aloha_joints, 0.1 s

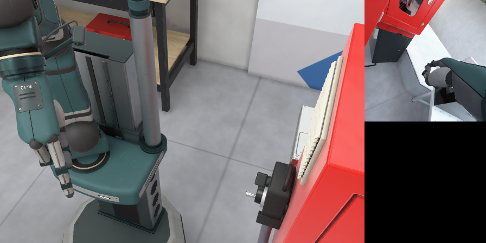R joints -36 -6 61 86 1, 370 243 1340, 2 2 -100, 82 58 3, 0, tips 32 79 94, 29 110 121, 5 41 64. Torso joints 488. Camera 624 552 1798, -63 -26 -73, -36 93 -1
[-0.625, -0.100, 1.066, 1.499, 0.013, 0.00, 0.032, 0.079, 0.094, 0.029, 0.110, 0.121, 0.005, 0.041, 0.064, 0.488]

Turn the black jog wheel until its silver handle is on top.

[-0.664, -0.141, 1.195, 1.287, 0.014, 0.00, 0.032, 0.079, 0.095, 0.029, 0.111, 0.121, 0.005, 0.041, 0.064, 0.488]
